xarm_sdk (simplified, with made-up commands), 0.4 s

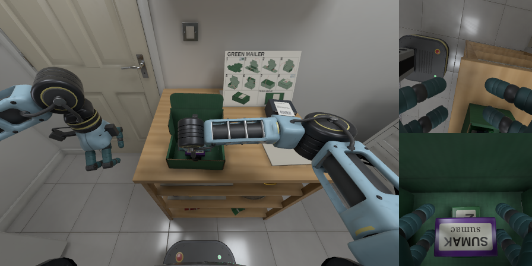R 473 17 60, 50 -2 -87, -4 -100 0, 72, tips 19 -44 131, 19 44 131, -19 45 131, -19 -45 131. L 362 259 151, 0 0 -100, 98 18 0, 38, tips 19 27 111, 19 -27 112, -19 -27 111, -19 27 112. Base. Head 0 47. Camera 133 1 502, 68 0 -73, 0 -100 0
right.set_servo_cartesian([473.1, 16.7, 60.1, 179.8, -30.0, -2.2])
right.set_gripper_position(548)
right.move_thumb(18.6, -44.2, 131.3)
right.move_index(18.6, 44.0, 131.0)
right.move_middle(-18.6, 45.4, 131.1)
right.move_ring(-18.6, -45.4, 131.0)
left.set_servo_cartesian([362.0, 259.2, 150.8, 179.8, -0.2, 100.4])
left.set_gripper_position(289)
left.move_thumb(18.6, 27.1, 111.4)
left.move_index(18.6, -27.1, 111.5)
left.move_middle(-18.6, -27.1, 111.4)
left.move_ring(-18.6, 27.3, 111.6)
base.move(0.0, 0.0, 0.0)
head.move(-0.1, 47.0)

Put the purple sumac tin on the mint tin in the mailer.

right.set_servo_cartesian([473.3, 16.5, 41.1, 180.0, -30.1, -2.2])
right.set_gripper_position(551)
right.move_thumb(18.6, -44.4, 131.3)
right.move_index(18.6, 43.9, 131.5)
right.move_middle(-18.6, 25.4, 130.1)
right.move_ring(-18.6, -25.4, 130.0)
left.set_servo_cartesian([362.2, 259.5, 150.6, 179.8, -0.2, 100.4])
left.set_gripper_position(288)
left.move_thumb(18.6, 27.6, 111.3)
left.move_index(18.6, -27.5, 111.9)
left.move_middle(-18.6, -28.0, 111.6)
left.move_ring(-18.6, 27.7, 111.4)
head.move(0.0, 47.0)
